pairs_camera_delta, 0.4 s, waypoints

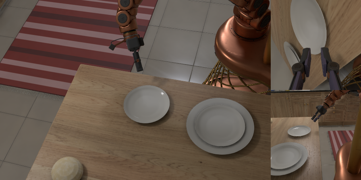R 17 -97 1765, 26 96 5, -4 -4 100, 18. Camera 1447, -10 -59 -80

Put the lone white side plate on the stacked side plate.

position x=-8 y=+33 z=+27 rotation rx=-6.5 ry=-1.7 rz=-1.7 grip=-1
